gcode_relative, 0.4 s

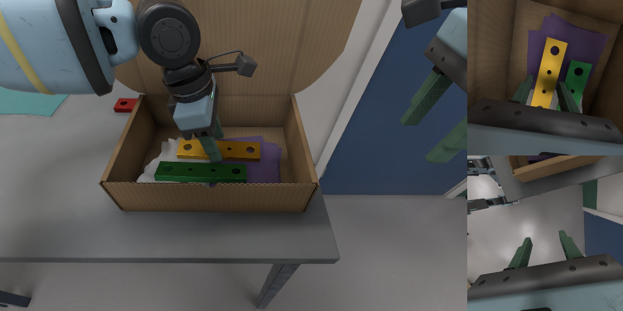R 423 -238 149, 0 1 -100, 100 -1 0, 54. L 514 32 32, 1 -23 -97, -100 2 -1, 49. Base. Head 0 50. Camera 221 0 347, 64 0 -77, 0 -100 0

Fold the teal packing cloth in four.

T1 G91 G1 X1.0 Y11.0 Z-0.6 A-0.8 B0.0 C0.0 S51.4
T2 G91 G1 X-1.6 Y3.1 Z21.3 A0.3 B0.0 C0.0 S48.6
